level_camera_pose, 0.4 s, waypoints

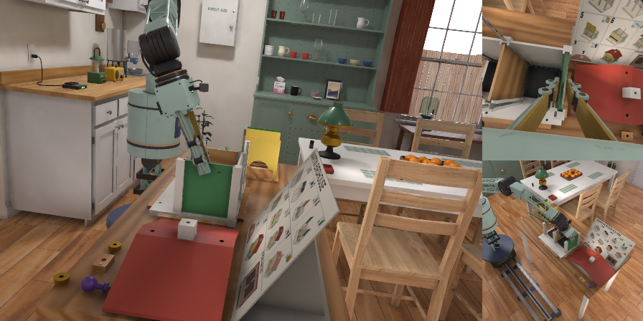R -69 326 1030, 42 91 -3, -9 0 -100, 20. Base. Camera 496, 3 28 96, 99 -11 0
R483581508542591497491500400020 B500500500

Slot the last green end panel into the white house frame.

R482569508542591496491500400020
